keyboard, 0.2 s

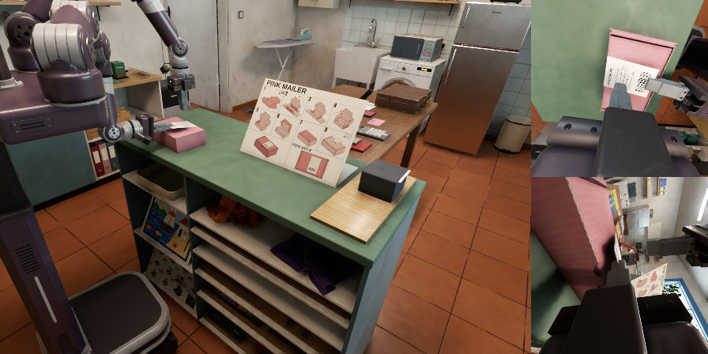R -362 468 1186, 70 14 70, 10 -99 10, 0. L -309 405 1239, 0 100 1, -69 1 -72, 0. Base. Camera 551, 2 50 87, 100 -4 0

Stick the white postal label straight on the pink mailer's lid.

R> a1 s2 q1 x1 L> d2 f14 w3
